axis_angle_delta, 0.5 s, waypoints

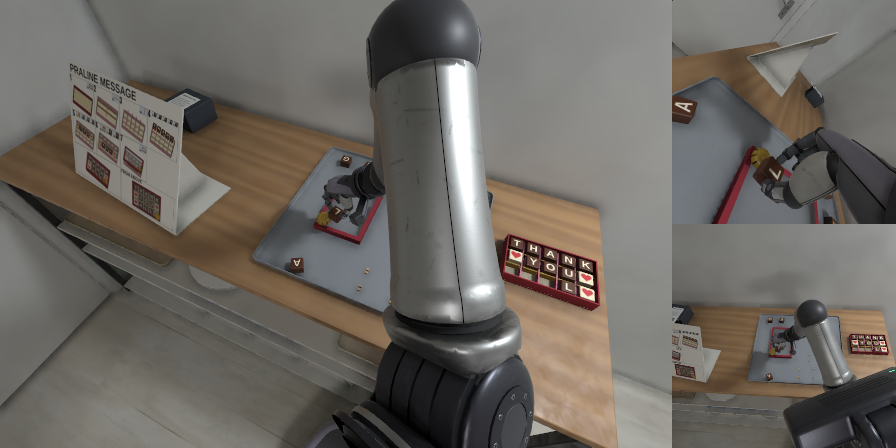R 430 -395 882, 8 1 -100, 99 8 8, 14, tips 13 20 104, 13 57 106, 6 36 57, -9 35 51. Base. Head -46 52. Camera 103 -57 1425, 43 -44 -78, -72 -70 0

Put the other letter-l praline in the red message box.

position: -9.9 -6.2 -0.1; rotation: -0.01 -0.04 -1.00 40.6; gripper: 0.0; thumb: 0.1 0.6 -0.1; index: 0.1 -0.5 -0.1; middle: 0.0 0.0 0.1; ring: 0.0 0.0 0.0
